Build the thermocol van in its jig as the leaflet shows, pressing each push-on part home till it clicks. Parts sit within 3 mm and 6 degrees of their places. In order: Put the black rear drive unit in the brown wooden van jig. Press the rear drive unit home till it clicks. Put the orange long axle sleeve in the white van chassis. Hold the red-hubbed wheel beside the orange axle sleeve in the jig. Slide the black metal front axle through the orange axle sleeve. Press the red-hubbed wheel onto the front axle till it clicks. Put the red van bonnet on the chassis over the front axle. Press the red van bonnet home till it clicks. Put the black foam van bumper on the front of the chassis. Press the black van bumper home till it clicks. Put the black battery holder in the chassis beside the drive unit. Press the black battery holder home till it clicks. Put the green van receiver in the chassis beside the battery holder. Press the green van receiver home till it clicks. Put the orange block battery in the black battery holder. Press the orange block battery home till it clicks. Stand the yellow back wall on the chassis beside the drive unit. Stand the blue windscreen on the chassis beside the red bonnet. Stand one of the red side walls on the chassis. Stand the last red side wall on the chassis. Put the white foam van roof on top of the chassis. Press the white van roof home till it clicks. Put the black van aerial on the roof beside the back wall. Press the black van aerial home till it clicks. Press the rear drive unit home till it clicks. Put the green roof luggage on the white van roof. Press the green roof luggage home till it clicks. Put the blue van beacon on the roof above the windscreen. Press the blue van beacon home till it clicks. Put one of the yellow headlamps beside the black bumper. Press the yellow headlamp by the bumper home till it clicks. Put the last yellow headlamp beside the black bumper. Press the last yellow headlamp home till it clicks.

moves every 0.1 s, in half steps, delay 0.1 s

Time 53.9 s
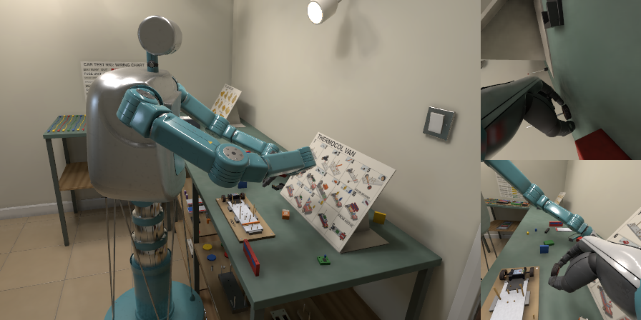C520 R528623523445582518519492598012t515528625i515566626m507544567e495579450 L585648593572554543448500586026t515481624i515425626m506456574e476597618

Lt500498501i499503500
Lt500492501i500509500
Lt500488500i500513500
Lt501487500i501513500
Lt501495499i501506499
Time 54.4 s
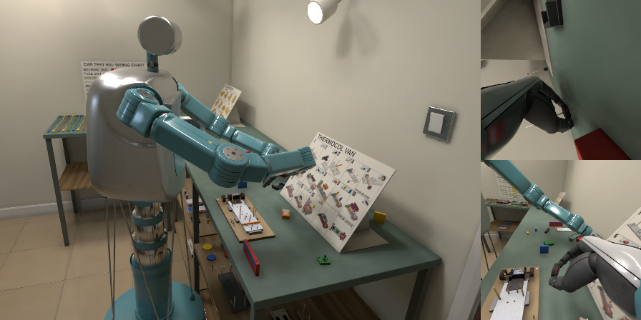C520 R528623523445582518519492598012t514528625i515566626m507544567e495579450 L585648593572554543448500585013t514473625i515434626m506456574e476597618

Lt501495498i501506498m500500499
L500498500t501491497i501509497m500500497
L500484500500500502500t501490497i501510497
L500464500498502504500t501492498i501508498m500500497
L491436491493508512500t501496499i501505499m500500497
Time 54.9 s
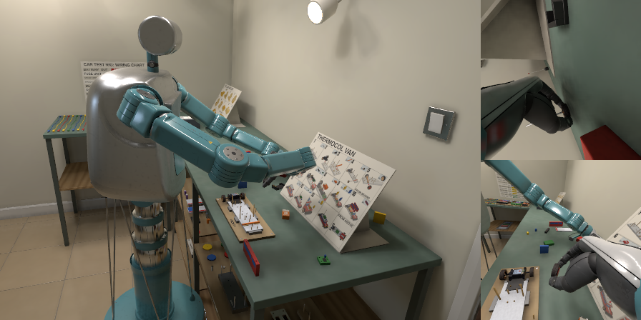C520 R528623523445582518519492598012t514528625i515566626m507544567e495579450 L585645593571556543448500586012t515473624i515435625m506456571e476595621

L477420484488512523500i501504499m500500497
L460424475486514531500t501494499i501505499m500500497
L444436466486514533500t500493499i500506498m500500497
L435446459486516533500t500492498i501508498m500500497
L431454455488516533500t500491498i501509498m500500497
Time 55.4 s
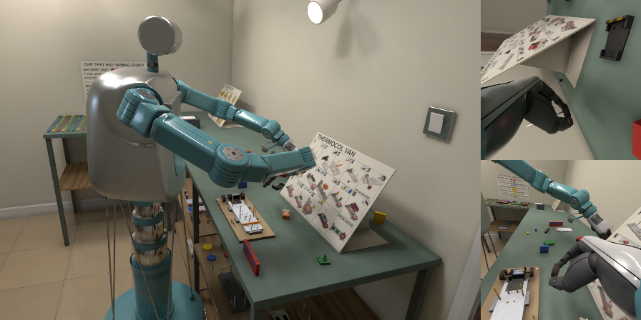C520 R528623523445582518519492598012t514528625i515566626m507544567e495579450 L573627586559576527459499591013t515473624i515435625m506456567e479576636

L429460453488514533500t501490498i502510498m500500497
L429466453489514535500i501510497
L427470451489516535500m500499498
L428472449490516533500i501510497
L427478451492514533500
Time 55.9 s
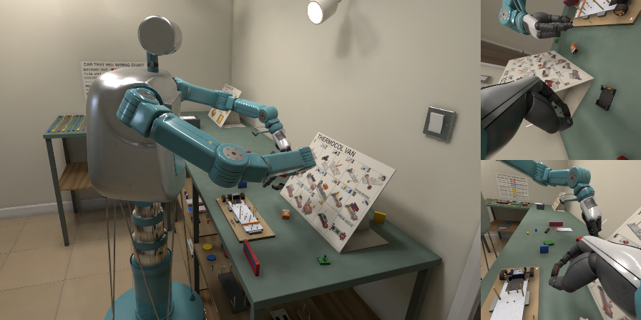C520 R528623523445582518519492598012t514528625i515566626m507544567e495579450 L552619573536592513473497596013t515473624i515435625m507455563e479569639

L428480449493514536500
Rt501506498 L428484447495514536500e515486485
L426486446495516536500e517488481
L426490448496516534500
L426492448497514534500
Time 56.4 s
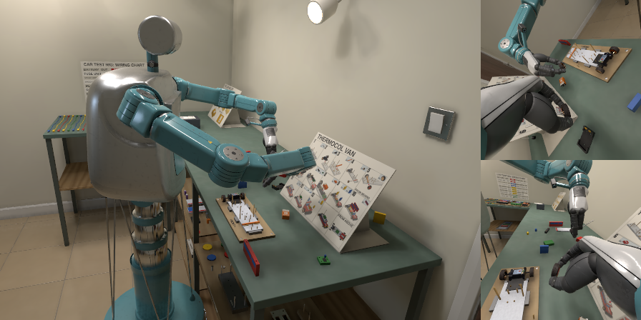C520 R528623523445582518519492598012t515528624i515566626m507544567e495579450 L531616559507600506488495599013t515473624i515435625m507455563e483567636

L428496447499514536500
L428498447499514536500t500493498i501506498
L428502447499514534500t500494499i501505499
L426504446501514534500t500495499i501504499m500500501
L426510446501514534500m500501502e517514455
